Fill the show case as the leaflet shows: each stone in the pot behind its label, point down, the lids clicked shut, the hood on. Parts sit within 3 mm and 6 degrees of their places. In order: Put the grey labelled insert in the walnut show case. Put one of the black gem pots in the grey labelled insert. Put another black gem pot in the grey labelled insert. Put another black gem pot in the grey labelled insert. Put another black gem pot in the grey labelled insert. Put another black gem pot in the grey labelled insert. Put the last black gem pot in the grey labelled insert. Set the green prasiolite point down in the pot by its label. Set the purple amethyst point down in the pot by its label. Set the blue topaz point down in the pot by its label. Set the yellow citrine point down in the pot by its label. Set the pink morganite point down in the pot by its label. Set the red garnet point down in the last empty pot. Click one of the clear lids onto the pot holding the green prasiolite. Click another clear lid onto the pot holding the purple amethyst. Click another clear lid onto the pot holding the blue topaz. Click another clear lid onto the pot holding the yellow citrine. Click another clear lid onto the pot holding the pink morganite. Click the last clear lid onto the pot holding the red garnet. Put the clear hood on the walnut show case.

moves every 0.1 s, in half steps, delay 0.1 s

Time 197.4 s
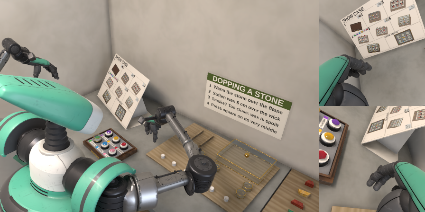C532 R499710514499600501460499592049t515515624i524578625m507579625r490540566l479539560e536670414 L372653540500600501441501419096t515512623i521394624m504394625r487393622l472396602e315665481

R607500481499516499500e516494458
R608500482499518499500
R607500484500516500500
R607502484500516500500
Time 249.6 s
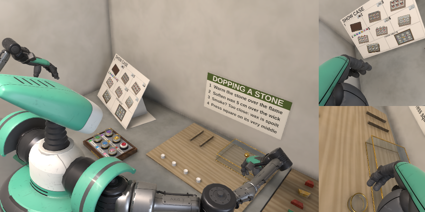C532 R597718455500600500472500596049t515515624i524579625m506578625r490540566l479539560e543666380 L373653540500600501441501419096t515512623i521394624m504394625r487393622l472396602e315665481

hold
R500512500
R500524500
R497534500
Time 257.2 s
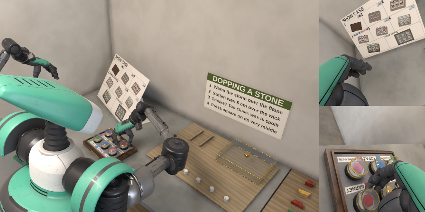C532 R462721514500600502400500503032t514522624i524569625m506569625r490543556l478542551e517671439 L372653540500600501441501419096t515512623i521394624m504394625r487393622l472396602e315665481

R501494499t500499500i500501500m500501500
Rt500499500i500502500m500502500
Rt500499500i500502500m500502500
Rt500496500i500505500m500505500r500499501l500499501
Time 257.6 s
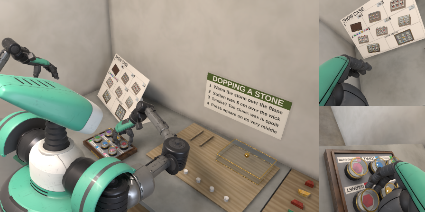C532 R462721513500600502400500503037t514519624i524571625m506571625r490543556l478542551e517671438 L372653540500600501441501419096t515512623i521394624m504394625r487393622l472396602e315665481

Ri499505500m500505500r500499502l500500503
Rt501499500r500498506l500499503
R499496499r500499504l501498506
R499480499i500501500r500498506e501484501
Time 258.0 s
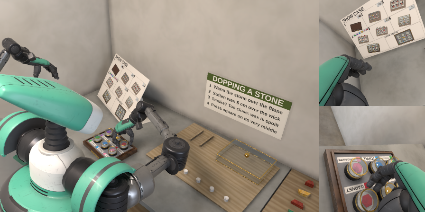C532 R462721513500600502400500503045t515516624i524576625m506576625r490541560l478541554e517671439 L372653540500600501441501419096t515512623i521394624m504394625r487393622l472396602e315665481

R503464500r500499505l500500503e503476500
R510460499r500499503l500500502
R523466495499502501500t500503500i500498500m500498500r500500502
R550476492499510501500t500505500i500496500m500496500
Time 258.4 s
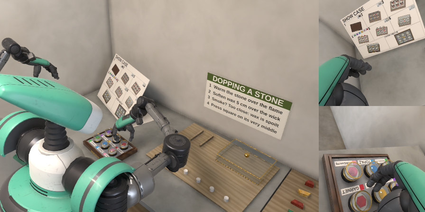C532 R463714513500600502400500503044t515517624i524576625m506576625r490540565l478539559e517667438 L372653540500600501441501419096t515512623i521394624m504394625r487393622l472396602e315665481

R573486491500520500500
R581492488500528500500t500504500i500496500m500496500
R578494488500534500500i500500501m500499500e546490450
R574496489500538500500t501510498i500496500m500496499r500500498l501500499
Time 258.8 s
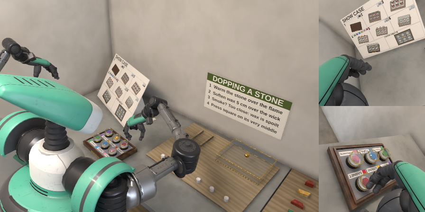C532 R478711511500600502402500519035t515522624i524572625m506572625r490540566l478539559e525666431 L373653540500600501441501419096t515512623i521394624m504394625r487393622l472396602e315665481

R571498489499538499500t500501500i500499500m501500500r500500501l501500500
R571500489499538499500t500507499i500496499m500496500r500500499l500500499
R571500489500538500500t499495501i500501500m500501501r500500501l500500501
R571500489499538501500
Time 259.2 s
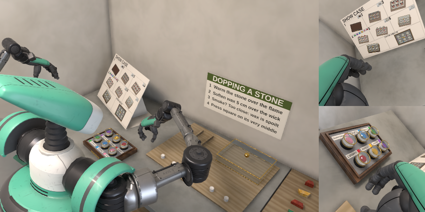C532 R494711509501600502411501546026t515528624i524569625m506569625r490540565l479539559e533665420 L372653540500600501441501419096t515512623i521394624m504394625r487393622l472396602e315665481

R571500489499538501500e522490456
R573500491500538500500e519486456
R573498491501536499500
R571500489500538500500
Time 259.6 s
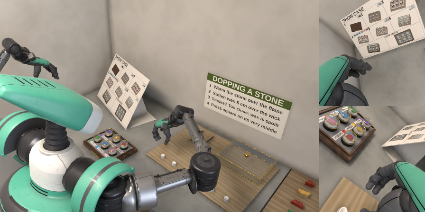C532 R509711506501600501428500569033t515523624i524571625m506571625r490540566l479539559e538663410 L372653540500600501441501419096t515512623i521394624m504394625r487393622l472396602e315665481

R571500489500538500500
R571500489499538499500
R571500489499538499500
R570500490500538500500
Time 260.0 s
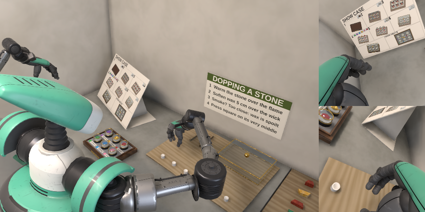C532 R525711504501600500451501587033t515523624i524571625m506571625r490540566l479539559e541662402 L372653540500600501441501419096t515512623i521394624m504394625r487393622l472396602e315665481

R570498490500538500500e507488475
R571498489500538500500e505486476
R573498491500538500500
R573498491500536500500
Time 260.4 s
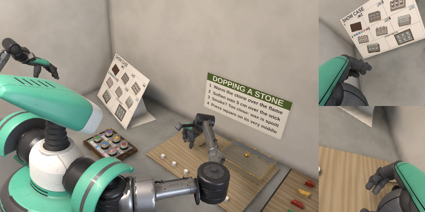C532 R540711502501600500477500597033t515523624i524571625m506571625r490540566l479539559e542660396 L372653540500600501441501419096t515512623i521394624m504394625r487393622l472396602e315665481

R571502489499538499500
R571500489500538497500
R571500489501538499500
R571500489500538500500
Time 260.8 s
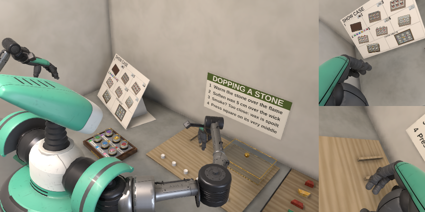C532 R556711500501600500505500600033t515523624i524571625m506571625r490540566l479539559e543660393 L372653540500600501441501419096t515512623i521394624m504394625r487393622l472396602e315665481

R571500489500538500500e500488500
R570498490499536499500
R570498490499538499500
R570500490500538500500
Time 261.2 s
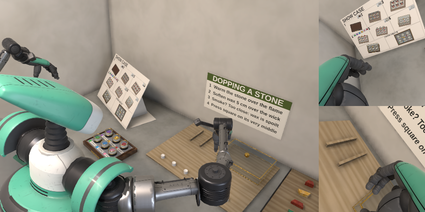C532 R571711497500600499533501595033t515523624i524571625m506571625r490540566l479539559e543658393 L372653540500600501441501419096t515512623i521394624m504394625r487393622l472396602e315665481

R573500491501538499500
R574500489500538497500
R576500488499536499500
R581500488500530500500
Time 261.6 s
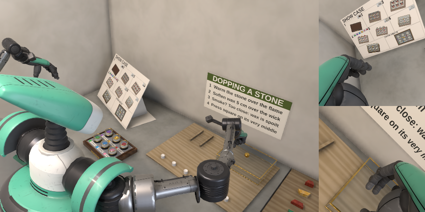C532 R587711495500600499558501581033t515523624i524571625m506571625r490540566l479539559e542658396 L372653540500600501441501419096t515512623i521394624m504394625r487393622l472396602e315665481

R580500489501524499500
R565502492500514497500
R546502494
R523500495
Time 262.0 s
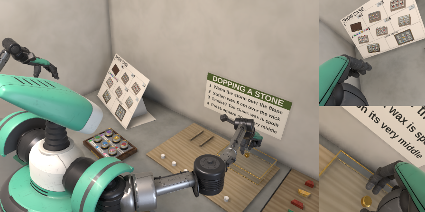C532 R602711493500600499569501572033t515523624i524571625m506571625r490540566l479539559e540659403 L373653540500600501441501419096t515512623i521394624m504394625r487393622l472396602e315665481

R507500499500500500500
hold
hold
hold
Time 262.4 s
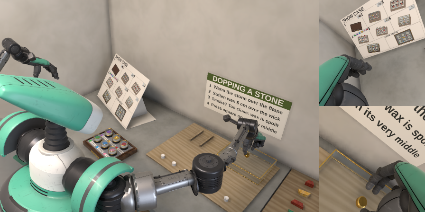C532 R604711492500600499569501572033t515523624i524571625m506571625r490540566l479539559e540660405 L372653540500600501441501419096t515512623i521394624m504394625r487393622l472396602e315665481

hold
R499512499
R500526497t500503500i500498500m500497500
R501532499501500499500t500505500i500496500m500495500e501506499
R501528499t500505500
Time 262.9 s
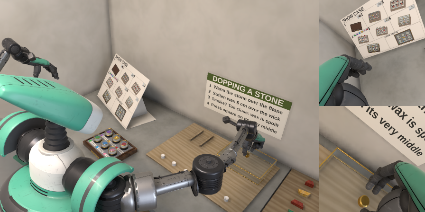C532 R604714492500600499569501572032t515523624i524570625m506570625r490540566l479539559e540661405 L372653540500600501441501419096t515512623i521394624m504394625r487393622l472396602e315665481

Rt500504500i500496500m500495500
R500504500t500504500i500496500m500495500
Rt500504500i500496500m500495500
Rt500504500i500496500m500495500
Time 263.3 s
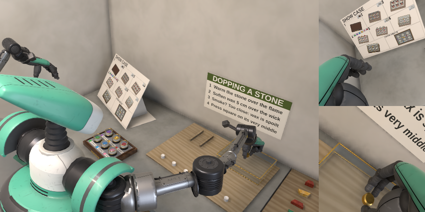C532 R604718492501600499569500572021t515529624i524565625m506563625r490540566l479539559e540662405 L373653540500600501441501419096t515512623i521394624m504394625r487393622l472396602e315665481

Rt500499500i500496500m501500500
Ri500496500
Rt501505499i500499500m500497499
R499500499t501510498i499498499m499494498r500500498l500500498
Rt501511497i499497498r500500497
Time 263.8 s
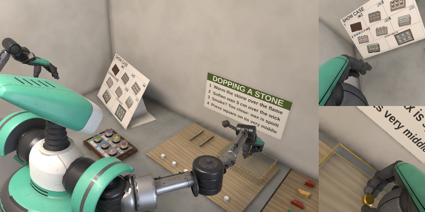C532 R604718492501600499569500572018t515529625i524561626m507562626r490540566l479539560e540662405 L373653540500600501441501419096t515512623i521394624m504394625r487393622l472396602e315665481

Ri499495498m500494498r500500497l501500497
R500496500t501509498r500500497
R500480500r500500497l501501498
R500460500r500500497l501500498
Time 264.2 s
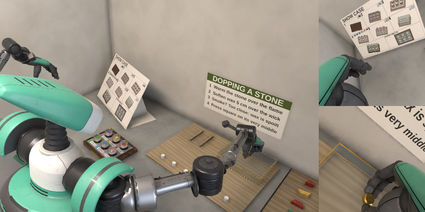C532 R604718492501600499569500572015t515531624i524562625m506561626r490540563l479539557e540662405 L373653540500600501441501419096t515512623i521394624m504394625r487393622l472396602e315665481

R493440501t501511497r500500497l500500498
R480432502t500512496m499494497l500500498
R454436506t500514496i499494498m499493497r500501497l500500498
R427452512t500513496l500501498
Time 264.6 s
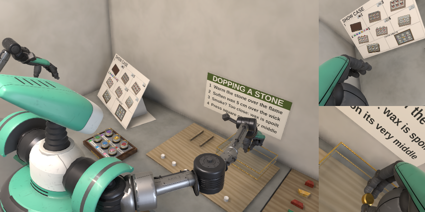C532 R602708492501600499569500572015t515531624i524562625m506561626r491540559l479540554e540658403 L373653540500600501441501419096t515512623i521394624m504394625r487393622l472396602e315665481

R407470514e506474471
R396480517499502501500r499501499l500501499e502476479
R390488516e501482486
R392494518
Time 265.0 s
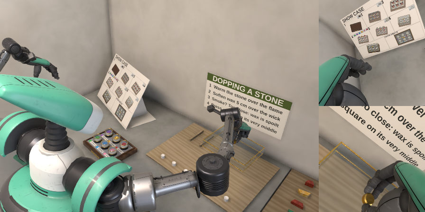C532 R584700495501600499570500572015t515531624i524561625m506560625r490541557l479541552e542652397 L373653540500600501441501419096t515512623i521394624m504394625r487393622l472396602e315665481

R392498518r500501499l500501499
R392498518
R392498518500502500500e495488515
R392498518e493488525
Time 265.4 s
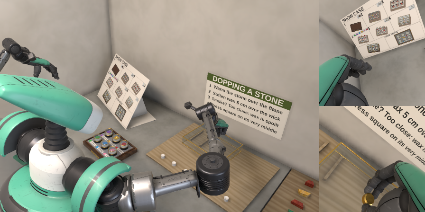C532 R561700499501600499570500571015t515531624i524561625m506560625r490542556l478542551e541651396 L373653540500600501441501419096t515512623i521394624m504394625r487393622l472396602e315665481

R392498518e492490529
R392498518e489486535
R393496516
R392498515499502501500
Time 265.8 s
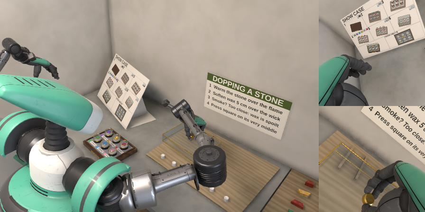C532 R538700503502600500571499571015t515531624i524561625m506560625r490542556l478542551e539648403 L373653540500600501441501419096t515512623i521394624m504394625r487393622l472396602e315665481

R393498516
R393498516e473488557
R393498516e468484559
R393498516499502501500e465488559
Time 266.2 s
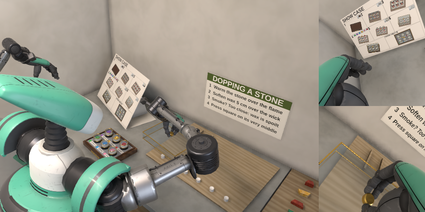C532 R515700507501600499572500570015t515531624i524561625m506560625r490542556l478542551e535646413 L373653540500600501441501419096t515512623i521394624m504394625r487393622l472396602e315665481

R392496518e459490562
R392498518e455496563
R393498516e451498561
R393498516e442492561
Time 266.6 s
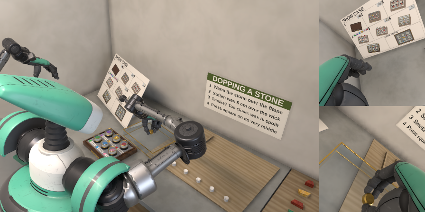C532 R492700511501600499572500569015t515531624i524561625m506560625r490542556l478542551e526644427 L372653540500600501441501419096t515512623i521394624m504394625r487393622l472396602e315665481

R393498516500502500500
R393498516
R393500516
R395502515
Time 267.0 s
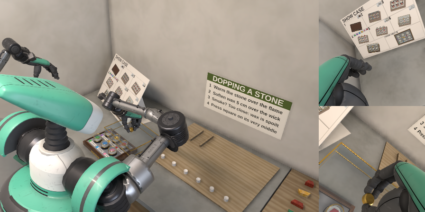C532 R469700515501600499573500568015t515531624i524561625m506560625r490542556l478542551e512644440 L373653540500600501441501419096t515512623i521394624m504394625r487393622l472396602e315665481

R405506514501500501500e430528545
R417510513t499512497m500492497r500501500
R443516509
R469516504
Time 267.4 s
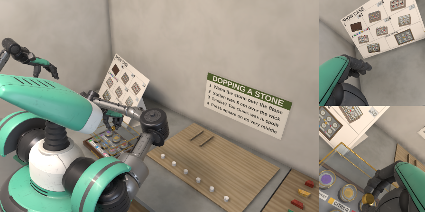C532 R448702518500600499573501568015t514531624i524561625m506560625r490542556l478542551e497648450 L372653540500600501441501419096t515512623i521394624m504394625r487393622l472396602e315665481

R487510501
hold
R501498499t501513496i499496499
hold
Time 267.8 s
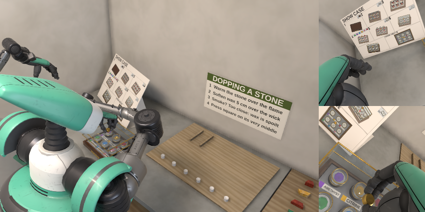C532 R444704519500600499573501568015t513531625i524561625m506560626r490543556l478542551e494650451 L372653540500600501441501419096t515512623i521394624m504394625r487393622l472396602e315665481

R501500499
R508504500498502504500
R514510501495504507500
R514516501495504510500
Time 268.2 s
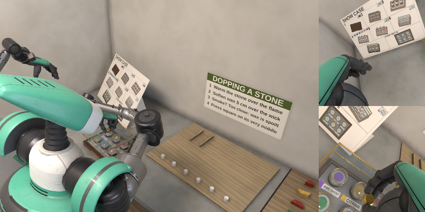C532 R444705519499600499573502568015t514531624i523562625m506560626r490543556l478542551e495650451 L372653540500600501441501419096t515512623i521394624m504394625r487393622l472396602e315665481

R510520499497502508500
R504518499
R500512500
R499510499
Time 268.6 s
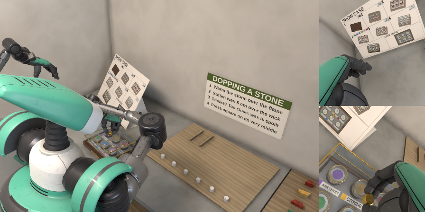C532 R446709519494600496574507566015t514531624i523562625m506560626r490543556l478542551e497653451 L373653540500600501441501419096t515512623i521394624m504394625r487393622l472396602e315665481

R499510499e497512503
R497506500e497520503
R494500500500500500500e497520503
R492498500e493510504
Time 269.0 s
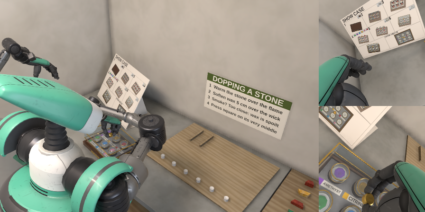C532 R446711519494600496574507566015t514531624i523562625m506560626r490543556l478542551e497656451 L372653540500600501441501419096t515512623i521394624m504394625r487393622l472396602e315665481

R492498500
R492500500502500496500
R493506498500500492500
R493506498500500492500
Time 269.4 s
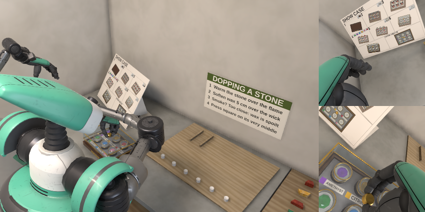C532 R444712519495600496575506566015t514531624i523562625m506560626r490543556l478542551e495657452 L372653540500600501441501419096t515512623i521394624m504394625r487393622l472396602e315665481

R494506497500500492500
R499504499
R501502499500500497500
hold
